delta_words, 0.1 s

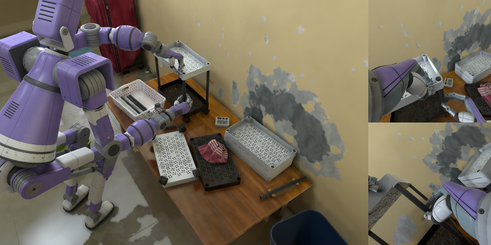R -24 960 1195, 16 4 99, 98 -11 -15, 10, tips 14 33 124, 22 59 125, 4 57 124, -12 54 120. L -46 825 1225, 21 94 -27, -87 5 -50, 0, tips 15 -37 124, 21 -49 125, 3 -49 124, -11 -48 120. Base. Camera 1164, -2 69 72, 100 3 0

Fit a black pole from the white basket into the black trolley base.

R down 2 away 1 close 10t501527489i499486495m501489494r500498499 L down 3 near 1 tipaway 0t504470485i497525485m500502499r500501499
